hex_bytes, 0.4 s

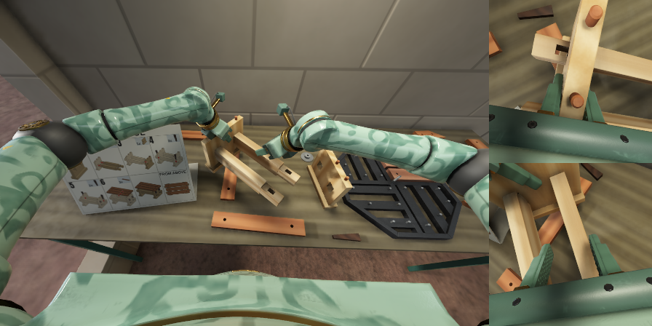R 71 412 377, -43 77 47, 75 1 66, 52. L -73 444 462, 29 90 34, 75 1 -67, 22. Base. Camera 616, 0 80 61, 100 0 0

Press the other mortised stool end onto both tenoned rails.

5D592B4316FF731A0A8807FE70180395E7FA562E4A800800800
